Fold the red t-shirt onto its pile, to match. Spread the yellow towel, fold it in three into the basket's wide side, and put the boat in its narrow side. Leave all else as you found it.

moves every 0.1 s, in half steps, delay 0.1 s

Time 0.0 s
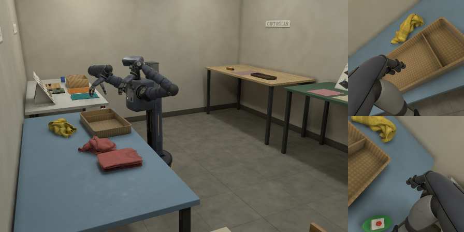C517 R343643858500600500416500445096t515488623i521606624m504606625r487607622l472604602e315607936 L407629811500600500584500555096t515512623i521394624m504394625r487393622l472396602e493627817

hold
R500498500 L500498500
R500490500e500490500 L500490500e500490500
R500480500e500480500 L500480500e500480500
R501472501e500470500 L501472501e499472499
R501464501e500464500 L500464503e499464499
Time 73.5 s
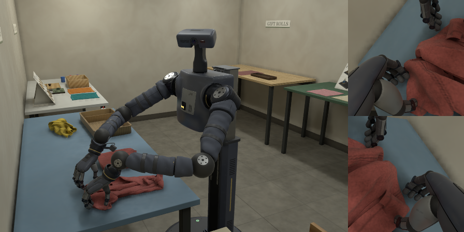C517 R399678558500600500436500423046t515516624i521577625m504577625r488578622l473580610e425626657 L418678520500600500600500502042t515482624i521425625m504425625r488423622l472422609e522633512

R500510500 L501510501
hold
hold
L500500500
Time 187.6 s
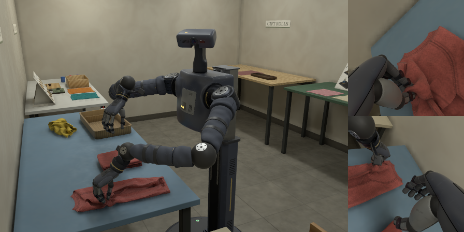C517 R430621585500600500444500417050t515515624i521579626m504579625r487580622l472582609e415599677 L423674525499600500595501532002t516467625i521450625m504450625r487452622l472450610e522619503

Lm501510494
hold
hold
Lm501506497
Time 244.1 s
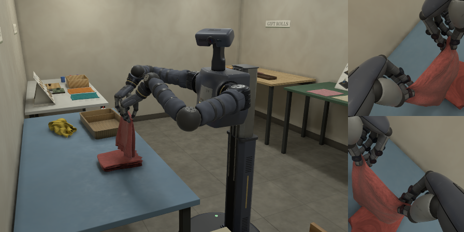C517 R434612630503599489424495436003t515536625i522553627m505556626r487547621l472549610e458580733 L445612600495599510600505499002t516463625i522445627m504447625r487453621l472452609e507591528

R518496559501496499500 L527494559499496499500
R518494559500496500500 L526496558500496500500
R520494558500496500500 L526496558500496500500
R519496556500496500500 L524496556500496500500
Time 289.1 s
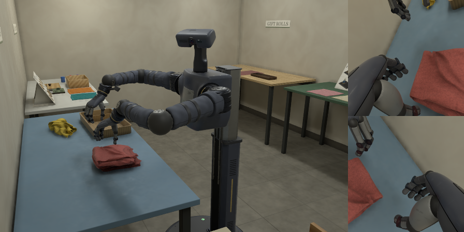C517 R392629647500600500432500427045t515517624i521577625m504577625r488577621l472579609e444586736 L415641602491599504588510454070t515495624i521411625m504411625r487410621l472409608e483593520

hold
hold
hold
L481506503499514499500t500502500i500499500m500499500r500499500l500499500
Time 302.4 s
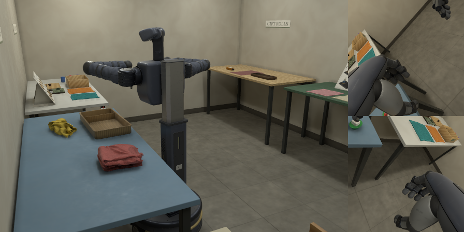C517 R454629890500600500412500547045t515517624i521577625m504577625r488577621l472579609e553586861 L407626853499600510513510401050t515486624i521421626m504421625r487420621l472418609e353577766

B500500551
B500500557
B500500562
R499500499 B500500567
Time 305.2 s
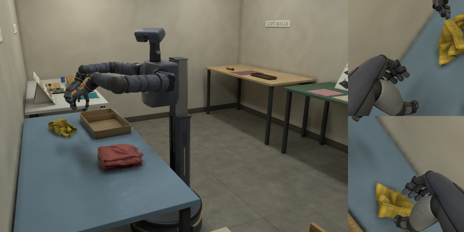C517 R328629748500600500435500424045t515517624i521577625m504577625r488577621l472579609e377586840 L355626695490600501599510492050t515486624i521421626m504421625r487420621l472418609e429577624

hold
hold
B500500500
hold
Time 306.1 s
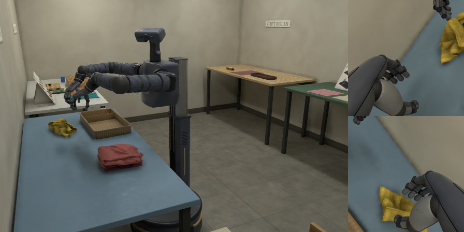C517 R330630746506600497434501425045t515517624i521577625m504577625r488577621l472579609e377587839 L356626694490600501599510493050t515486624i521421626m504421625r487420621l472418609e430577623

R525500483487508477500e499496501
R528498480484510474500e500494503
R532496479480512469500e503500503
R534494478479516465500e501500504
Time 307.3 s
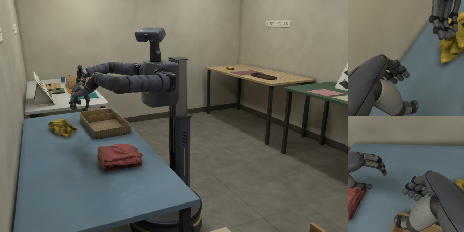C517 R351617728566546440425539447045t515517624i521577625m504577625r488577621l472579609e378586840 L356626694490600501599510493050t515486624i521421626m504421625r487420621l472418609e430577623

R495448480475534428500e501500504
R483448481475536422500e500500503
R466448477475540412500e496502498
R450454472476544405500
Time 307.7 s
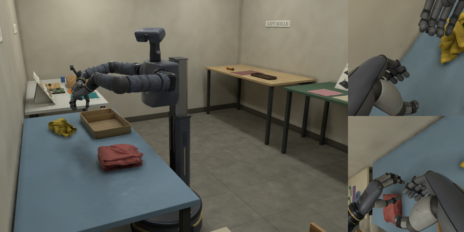C517 R348604722558495419443569455045t515517624i521577625m504577625r488577621l472579609e378586840 L356626694490600501599510493050t515486624i521421626m504421625r487420621l472418609e430577623

R443466470479544403500
R440478473482540403500
R439486477481538401500e488518484
R440496482479536400500e488522484
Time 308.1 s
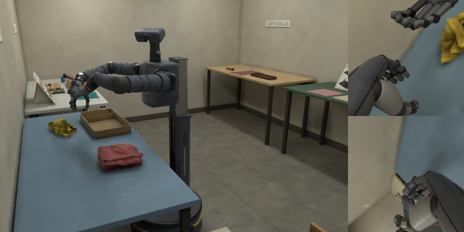C517 R333595716509454412489588454045t515517624i521577625m504577625r488577621l472579609e375588837 L356626694490600501599510493050t515486624i521421626m504421625r487420621l472418609e430577623

R441510486480534397500e489518485
R442518490478532396500e488520481
R447528492475530395500
R454538494475530395500
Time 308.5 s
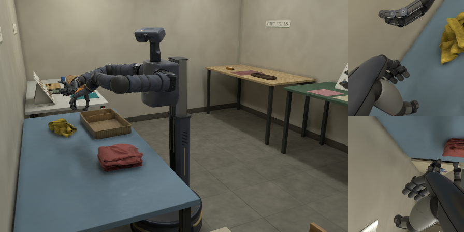C517 R318598713450457425539567436045t515517624i521577625m504577625r488577621l472579609e372593833 L356626694490600501599510493050t515486624i521421626m504421625r487420621l472418609e430577623

R462544494474530397500
R469550496471528397500
R478554496471528397500
R485556495471528399500
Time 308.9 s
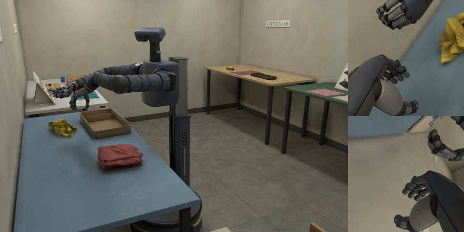C517 R308610713416499445555511417045t515517624i521577625m504577625r488577621l472579609e370597829 L356626694490600501599510493050t515486624i521421626m504421625r487420621l472418609e430577623

R492556494471528402500e495526486
R497552494467530401500e495524486
R502532496468530408500e496520487
R506510503478524428500e500508497
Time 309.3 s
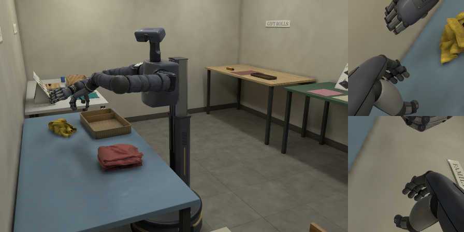C517 R307624712425551457522458412045t515517624i521577625m504577625r488577621l472579609e369602826 L356626694490600501599510493050t515486624i521421626m504421625r487420621l472418609e430577623

R505506517493520447500e501494504
R500518535506520456500
R496530552516522458500
R498536561519520458500
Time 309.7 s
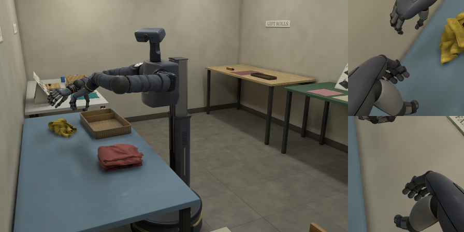C517 R308628718445576467488453412045t515517624i521577625m504577625r488577621l472579609e370598828 L356626694490600501599510493050t515486624i521421626m504421625r487420621l472418609e430577623

R505536563520518460500e506458519
R513532559519518464500e505460514
R517524557517516465500e506472513
R520522552513514467500e509476516
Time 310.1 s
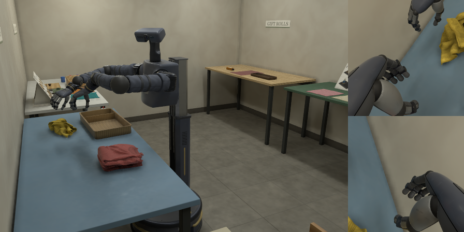C517 R311637732466593485464473411045t515517624i521577625m504577625r488577621l472579609e371590832 L356626694490600501599510493050t515486624i521421626m504421625r487420621l472418609e430577623

R520516546511512471500e508474515
R522514539511510474500e507482510
R521510535510508475500e505486509
R520506531508508479500e505486509
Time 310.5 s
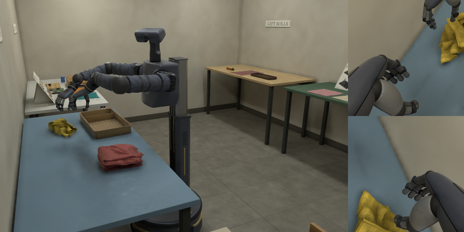C517 R316640742487599496453490413045t515517624i521577625m504577625r488577621l472579609e373586835 L356626694490600501599510493050t515486624i521421626m504421625r487420621l472418609e430577623

R519504524505506485500e507488507 Le501498499
R515504516502504487500e504492504
R508502512502502490500
R504500507503502494500
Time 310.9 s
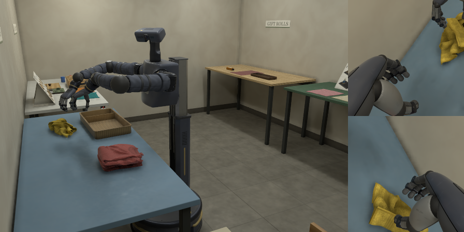C517 R320641747498600499448498414045t515517624i521577625m504577625r488577621l472579609e374584836 L356626694490600501599510493050t515486624i521421626m504421625r487420621l472418609e430577623

R503500503
hold
hold
hold
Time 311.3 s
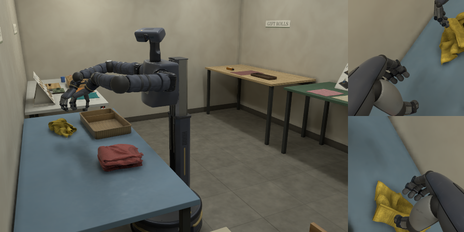C517 R321642748500600500448500415045t515517624i521577625m504577625r488577621l472579609e374584836 L356626694490600501599510493050t515486624i521421626m504421625r487420621l472418609e430577623

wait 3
R500500500
hold
hold
R500528500t500501500i500499500m500499500r500499500l500499500
R500556500t500502500i500499500r500498500l500498500
R500566500t500507500i500497500m500498500
R499564499t500502500i500497500m500497500r500497500l500497500
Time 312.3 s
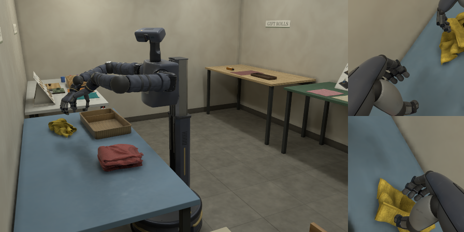C517 R321651748500600500448500415041t515519624i521576625m504576625r488576621l472578609e374587835 L356626694490600501599510493050t515486624i521421626m504421625r487420621l472418609e430577623

R500564500t500508499i500496500
R500560500t500499500i500499500e492514488
R500536500
R500510500499500501500
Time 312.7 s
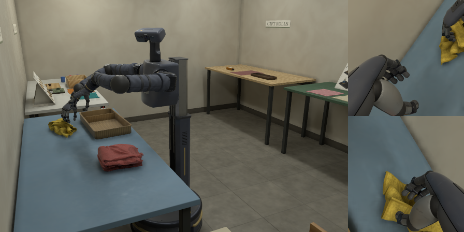C517 R320663748500600500448500415036t515522624i521573625m504573625r488574621l472576609e372590833 L356626694490600501599510493050t515486624i521421626m504421625r487420621l472418609e430577623

hold
Rt500499500
hold
hold
R500510500
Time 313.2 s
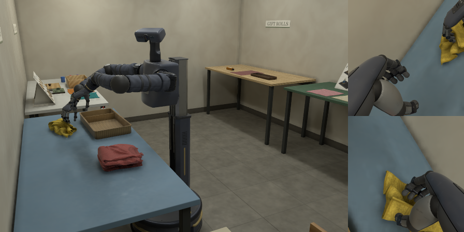C517 R320663748500600500448500415038t515521624i521573625m504573625r488574621l472576609e372591834 L356626694490600501599510493050t515486624i521421626m504421625r487420621l472418609e430577623

R500520500
R501526499
R501526499
R500526500
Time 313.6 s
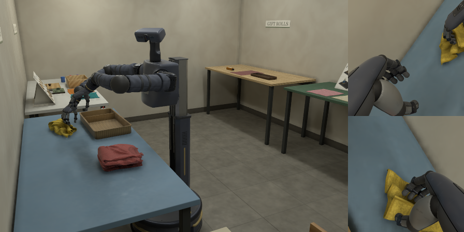C517 R321667748500600500448500415038t515521624i521573625m504573625r488574621l472576609e372592832 L356626694490600501599510493050t515486624i521421626m504421625r487420621l472418609e430577623

R501524501
R501514501
hold
hold
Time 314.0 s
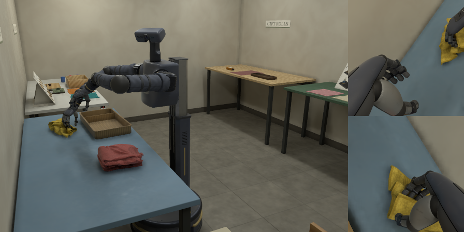C517 R321671748500600500448500415038t515521624i521573625m504573625r488574621l472576609e372594832 L356626694490600501599510493050t515486624i521421626m504421625r487420621l472418609e430577623

Rt500504500i500496500m500496500r500496500l500496500
Ri500495500m500495500r500495500l500495500
Rt500504500i500495500m500495500r500495500l500495500
Rt500504500i500495500m500495500r500495500l501495500
Rt500504500i500495500m500495500r500495500l501495500
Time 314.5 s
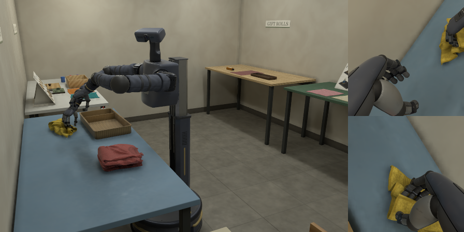C517 R321671748500600500448500415028t515525624i521568625m504568625r488568621l472570609e372594832 L356626694490600501599510493050t515486624i521421626m504421625r487420621l472418609e430577623

Rt500504500i500495500m500495500r500495500l500495500
Rt500504500i500495500m500495500r500495500l500495500
Rt500504500i500495500m500495500r500495500l500495500
Rt500504500i500495500m500495500r500495500l500495500
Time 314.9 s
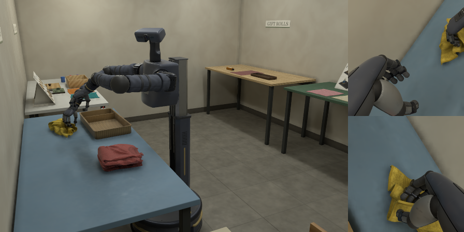C517 R321671748500600500448500415017t515530624i521562625m504561625r488562622l472564609e372594832 L356626694490600501599510493050t515486624i521421626m504421625r487420621l472418609e430577623

Rt500504500i500495500m500495500r500495500l500495500
Rt500504500i500495500m500494500r500495500l500495500
Rt500504500i500494500m500494500r500495500l500495500
Rt500505500i500494500m500494500r500495500l500495500
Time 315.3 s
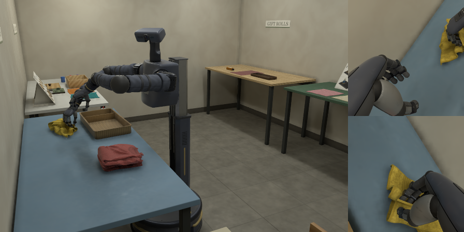C517 R321671748500600500448500415006t515534624i521556626m504555626r488556622l472557609e372594832 L356626694490600501599510493050t515486624i521421626m504421625r487420621l472418609e430577623

Rt500505500i500494500m500494500r500495500l500495500
Rt500505500i500494499m500494500r500495500l500495500
Rt500507499i500494498m500495499r500495500l500494500
Rt500505499i500496499m500498499r500496500
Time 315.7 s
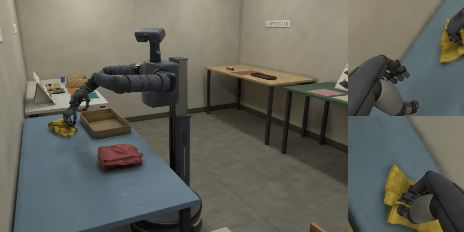C517 R321671748500600500448500415001t515535626i521552626m503550627r488550622l472551609e372594832 L356626694490600501599510493050t515486624i521421626m504421625r487420621l472418609e430577623

Rt501519494i499489496m501493497
Rt503532485i498481492m502490494
Rt505542477i497476488m502486492
hold
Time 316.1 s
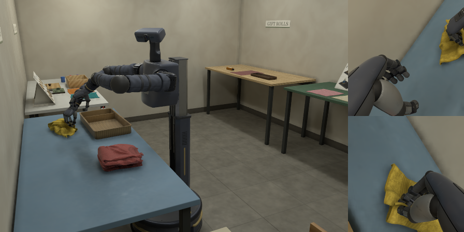C517 R321671748500600500448500415000t515536625i520550626m505549626r488547622l472549609e372594832 L356626694490600501599510493050t515486624i521421626m504421625r487420621l472418609e430577623

Ri498477488
hold
hold
hold
R500488503500500497500 L487520512500500506500t500498500i500501500r500501500l500501500
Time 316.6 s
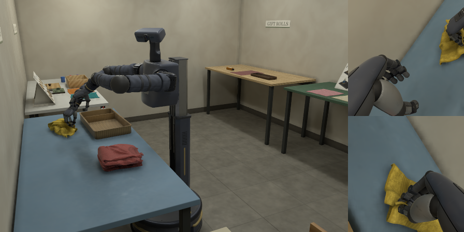C517 R321671748500600500448500415000t515538625i522551626m503549626r488547622l472548609e372594832 L356626694490600501599510493050t515486624i521421626m504421625r487420621l472418609e430577623

R500476508 L475542526502502511500t500493500i500504500m500502500r500502500l500502500
R498472510 L469550531501502513500t500496500i500502500m500501500
R498472510 L469550531501502513500t500488499i500507499m500504500r500503500l500502500
R498478515500504500500 L469550531502502514500t500502500i500501500m500502500r500502500
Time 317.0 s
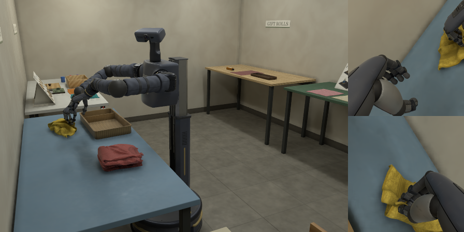C517 R320666750501600500448500415000t515538625i522551626m503549626r488547622l472548609e373592834 L349636700482598502598518491042t515480624i521424625m504422625r487422622l472420609e425585628

R496484522500508500500 L470550530502502514500t500502500m500502500r500502500l500502500
R495486524500508500500 L470548530501502513500m500501500
R495488524500510500500 L469548531501502513500t500501500i500501500m500499500r500502500l500502500
R495488524500510500500 L469550531501502516500t500495500i500503500m500501500e484546530
